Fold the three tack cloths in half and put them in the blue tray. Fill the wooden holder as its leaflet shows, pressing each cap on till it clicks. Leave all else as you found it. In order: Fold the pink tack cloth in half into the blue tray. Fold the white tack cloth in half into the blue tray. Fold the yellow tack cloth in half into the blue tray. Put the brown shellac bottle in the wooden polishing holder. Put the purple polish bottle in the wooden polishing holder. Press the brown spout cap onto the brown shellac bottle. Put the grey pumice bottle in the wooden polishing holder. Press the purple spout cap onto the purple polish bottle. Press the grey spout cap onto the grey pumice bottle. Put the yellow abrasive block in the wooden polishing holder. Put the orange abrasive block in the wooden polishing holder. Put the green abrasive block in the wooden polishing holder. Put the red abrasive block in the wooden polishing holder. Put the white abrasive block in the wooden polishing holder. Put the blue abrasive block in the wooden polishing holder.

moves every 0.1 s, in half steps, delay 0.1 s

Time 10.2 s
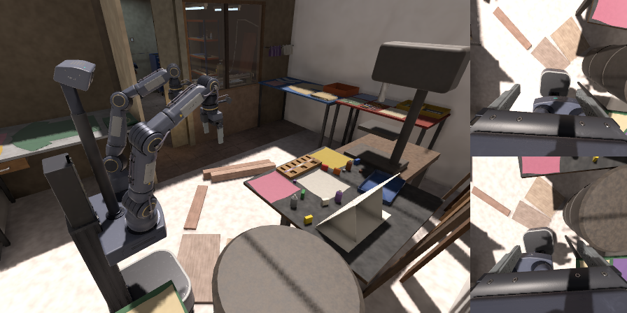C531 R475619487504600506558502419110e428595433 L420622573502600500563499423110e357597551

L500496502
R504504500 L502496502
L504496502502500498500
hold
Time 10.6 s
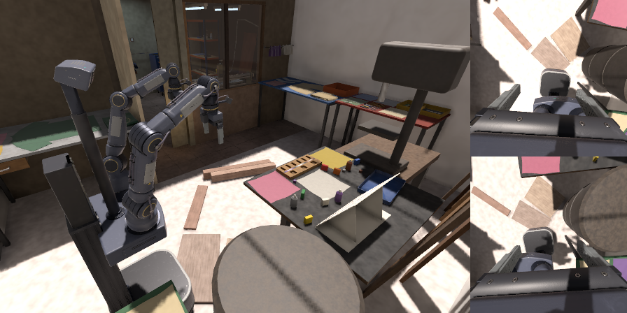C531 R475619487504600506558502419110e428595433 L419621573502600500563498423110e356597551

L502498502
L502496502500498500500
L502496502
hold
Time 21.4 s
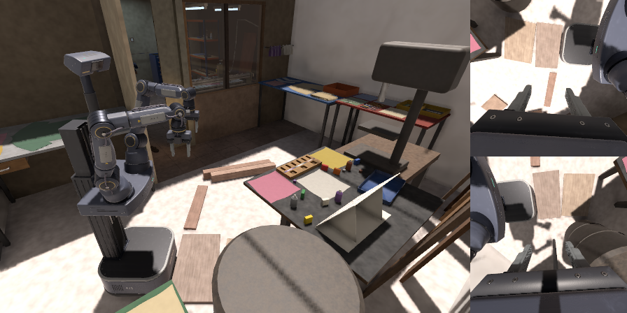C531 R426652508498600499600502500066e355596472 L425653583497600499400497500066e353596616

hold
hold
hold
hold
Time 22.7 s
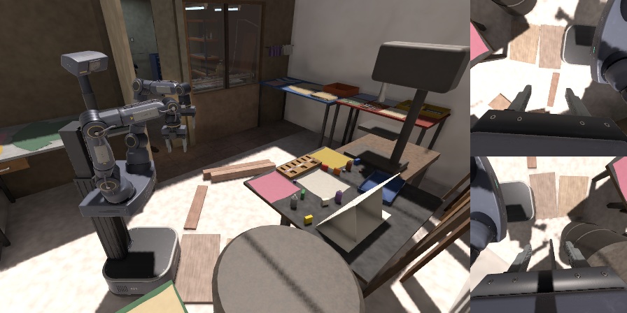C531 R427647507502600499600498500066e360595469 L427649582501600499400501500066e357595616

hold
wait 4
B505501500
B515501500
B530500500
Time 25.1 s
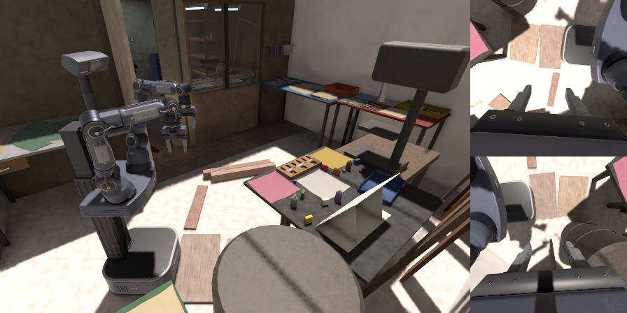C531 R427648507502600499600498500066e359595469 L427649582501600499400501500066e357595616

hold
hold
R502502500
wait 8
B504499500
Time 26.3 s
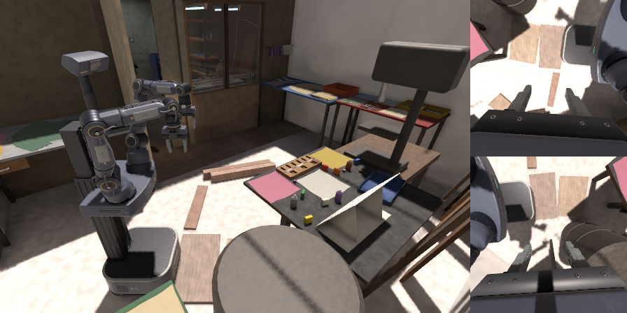C531 R427648507502600499600498500066e359595469 L427649582501600499400501500066e357595617

B513499500
B521499500
B522500500
hold
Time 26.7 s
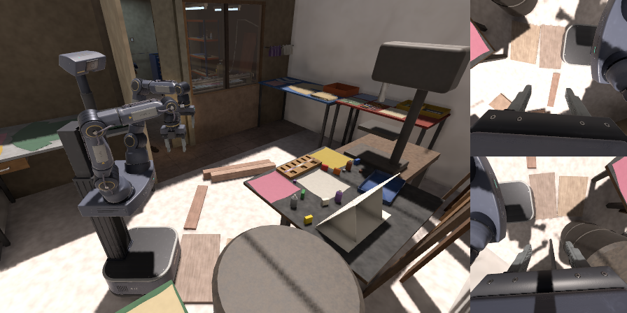C531 R427647506502600499600498500066e361595469 L426648582501600499400501500066e358595616

hold
hold
hold
hold
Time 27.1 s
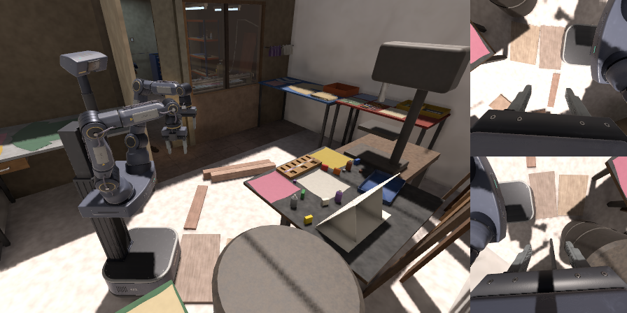C531 R427647503502600500600498500066e360595468 L427648578501600499400501501066e359595615

hold
hold
hold
hold
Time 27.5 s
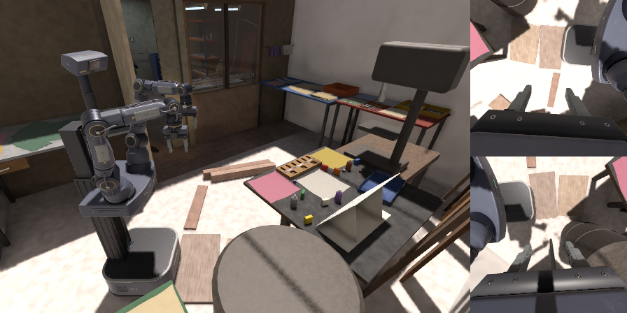C531 R428648506502600499600498500066e361595468 L428649581501600498400501501066e360596615

hold
R501502510 L501504510 B500500499
hold
hold
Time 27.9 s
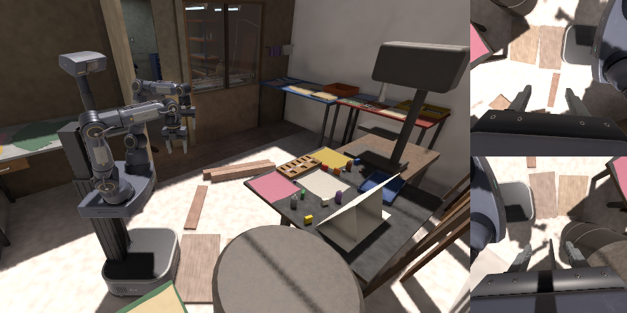C531 R428649505501600499600499500066e361595467 L428650581500600498400500500066e358595614

hold
hold
hold
hold
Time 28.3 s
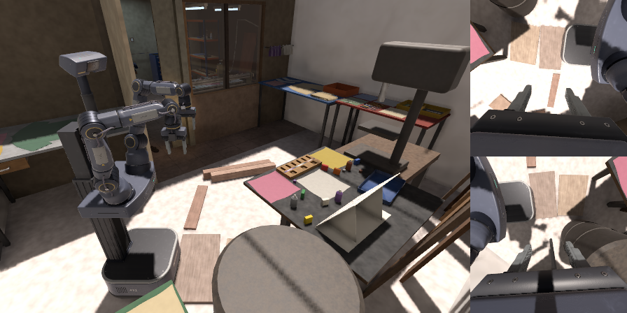C531 R428648503502600499600498500066e360595467 L427649578501600499400501501066e358595614

hold
hold
hold
B500501499
B492501499
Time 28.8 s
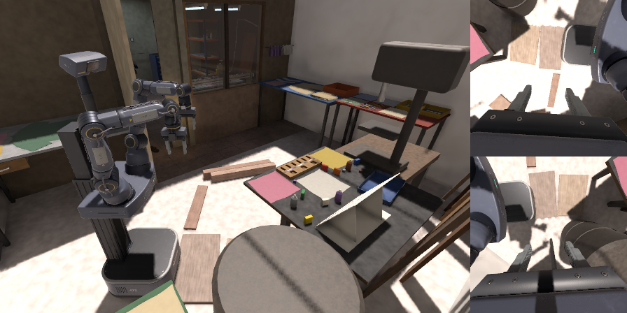C531 R427648503502600499600498499066e360595467 L428649578501600499400501501066e358595614

B478502500
B460503501
B444503504
B439502504
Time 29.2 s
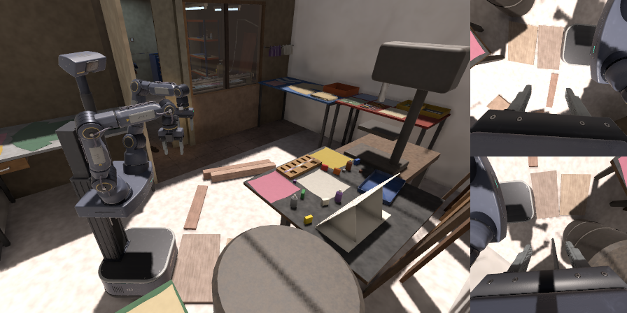C531 R420649504501600499600499499066e352595467 L420650579500600499400500501066e351595614

B444501504
B456501502
B473501501
R504500500 B490501502
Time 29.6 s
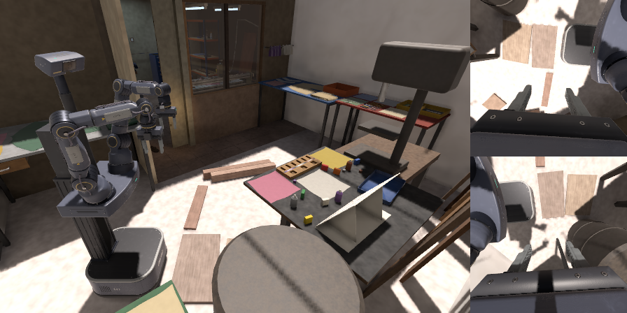C531 R397648505502600499600498500066e330595468 L397649581501600499400501501066e328595615

B500501506
B503502512
B503503518
B503504526
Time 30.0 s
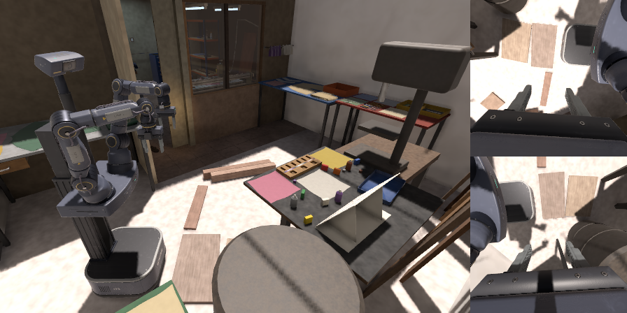C531 R399648509502600499600499503066e331595470 L396649585501600499400501497066e324595617

B504505532
B505506539
B506508546
B506509552
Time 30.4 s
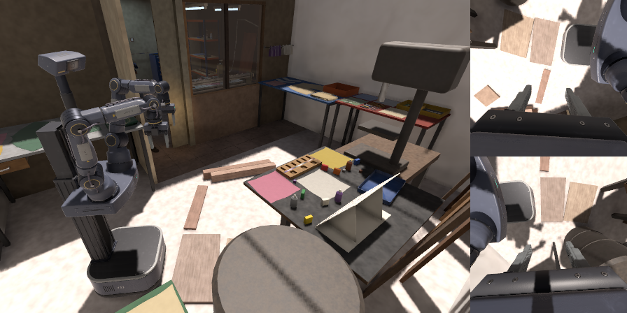C531 R403648523502600499599498514066e340595477 L392649598501600499401501487066e317595623

B507509557
B507510561
B508511568
B509512572
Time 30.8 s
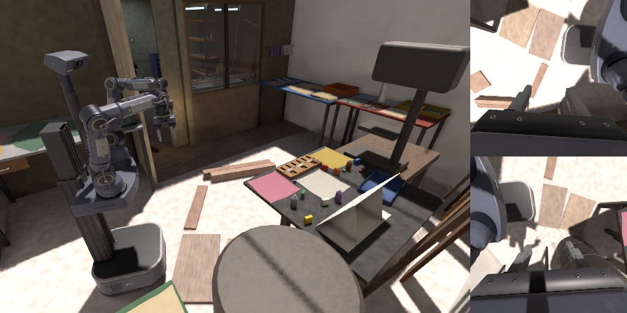C531 R407648544502600500596498529066e350595486 L385649616501600499404501472066e309595628

B509512575
B509513579
B509513581
B510514584
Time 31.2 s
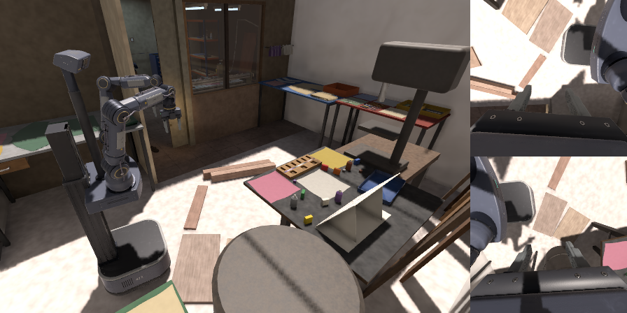C531 R407648574502600500587499549066e364595505 L370649639501600499413501451066e293595634

B510515587
B511515588
B511515589
B510514588
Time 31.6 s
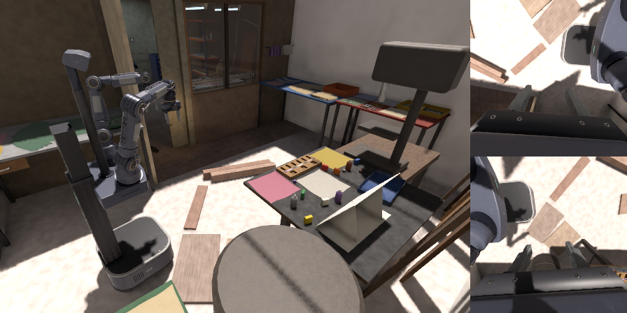C531 R399648608502600500572498570066e374595529 L346649662502600499428501431066e274595637

B509514586
B510514584
B510514586
B510514582
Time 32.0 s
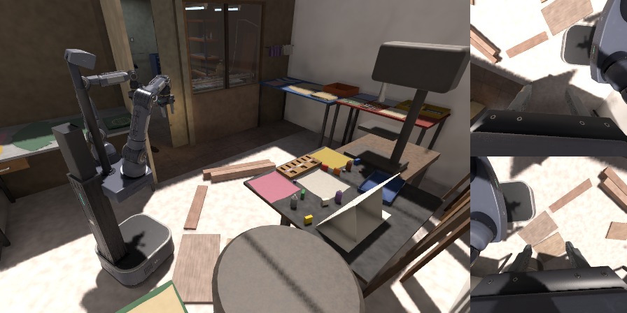C531 R380648641502600501549498587066e379595562 L315649678502600500450501413066e249595633

B509513579
B509512575
B508512573
B508511568
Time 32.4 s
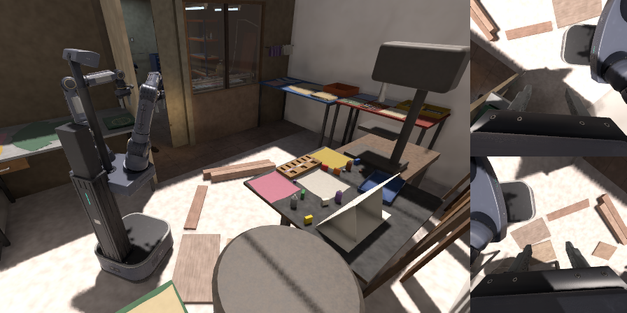C531 R359648663501600501529498596066e375595586 L287649684502600500471501404066e233595626

B508510562
B507509557
B506509551
B506508546
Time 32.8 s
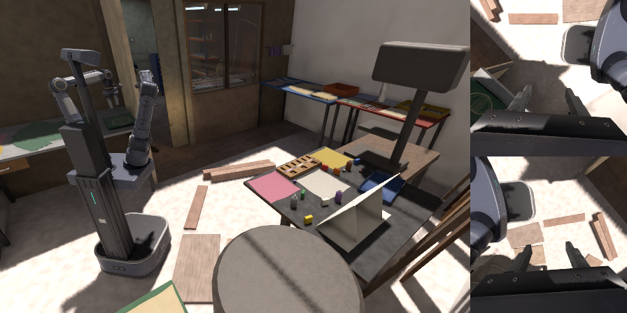C531 R342648675501600501514499599066e371595600 L268649685502600500486501401066e225595621

B505507541
B504505534
B503504526
B503503519
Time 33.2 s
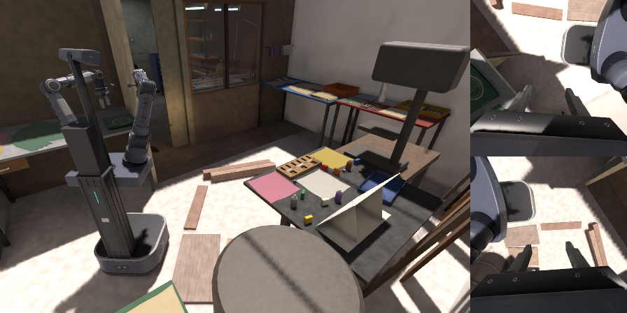C531 R329648682501600501503498600066e365595611 L253649684502600501497501400066e218595614

B502502512
B501501506
hold
hold
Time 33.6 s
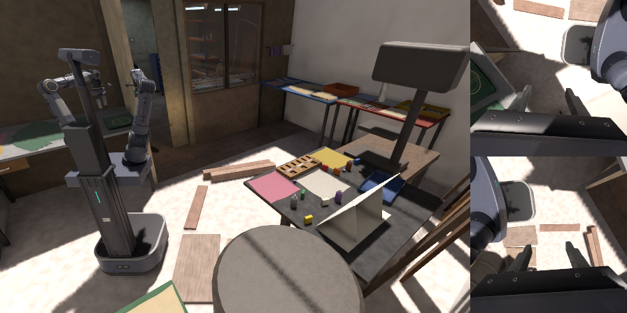C531 R325648684501600502499498600066e363595615 L250649683502600501500501400066e215595612

hold
hold
Le512496495
Le521492491
hold
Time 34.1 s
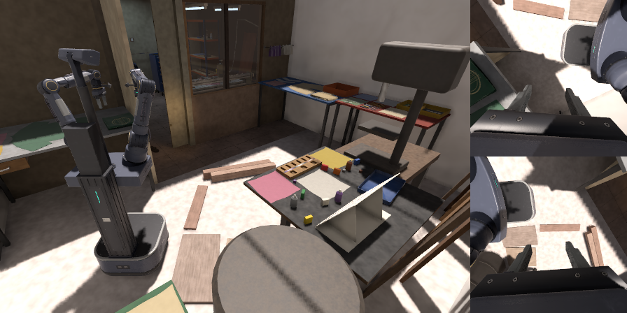C531 R325648684501600502499498600066e363595615 L250649683501600501500501400066e216595612

Le518494493
hold
Le520494493
Le522492493
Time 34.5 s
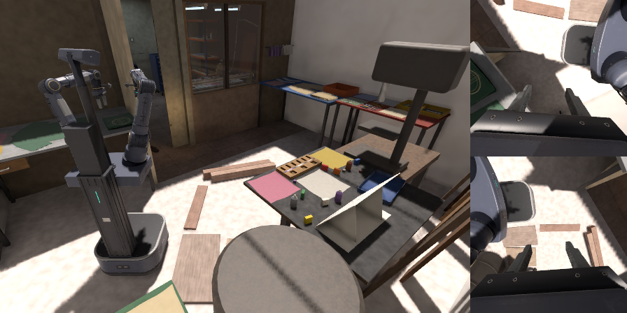C531 R325648684501600502499498600066e363595615 L250649683502600501500501400066e220594610

Le525492491
Le522494493
Le522496493
Le524496493
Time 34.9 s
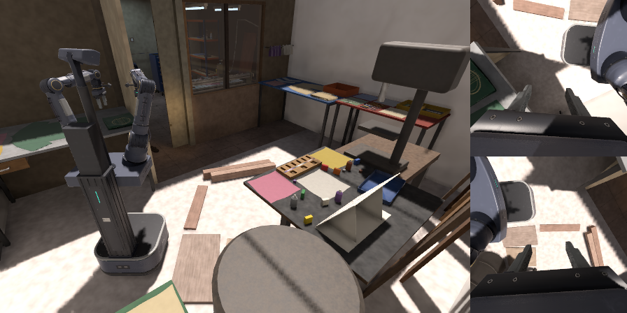C531 R325648684501600502499498600066e363595615 L250649683501600501500501400066e225592608

Le526496494
Le530494494
Le534494494
hold
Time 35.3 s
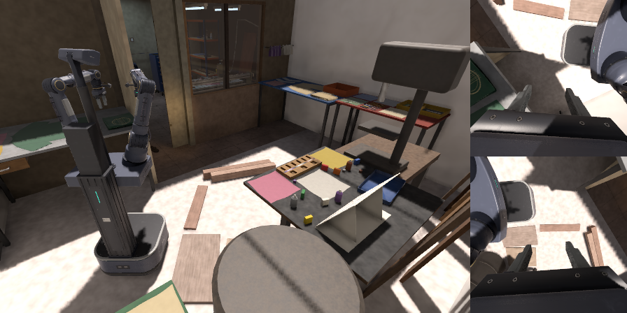C531 R325648684501600502499498600066e363595615 L250649683502600501500501400066e231591606

hold
hold
R500496498 L498496498
R500486498e500488502 L500486498e506486498
R500470498e500470502 L500470498e508468498
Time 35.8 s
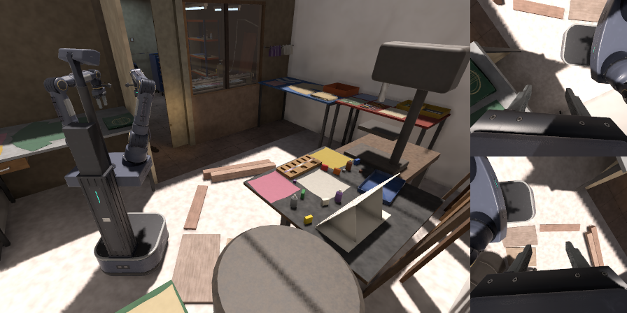C531 R325648684501600502499498600066e363594615 L250649683501600501500501400066e233590606

R500454498e500456502 L500454498e504456500
R500448498e498454500 L500448496e500454500
R498450498e498456502 L500450496e500456500
R498460498e500458502 L500462498e502458500
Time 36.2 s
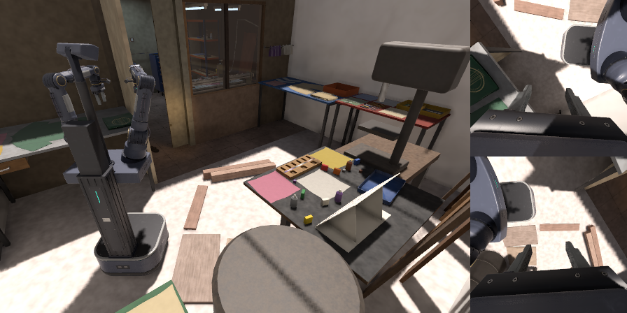C531 R325640684501600502500498600066e363587615 L250641683501600501500501400066e233583606

R500478498e500470500 L500478498e502470502
hold
hold
hold
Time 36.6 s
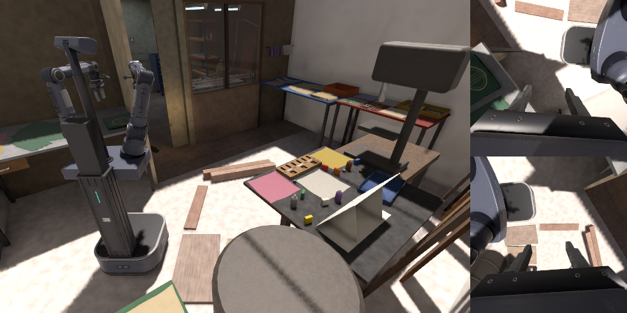C531 R325635684501600502499498600066e363581615 L250636683501600501500501400066e233577606

hold
L504498498
L528498502
L554498505
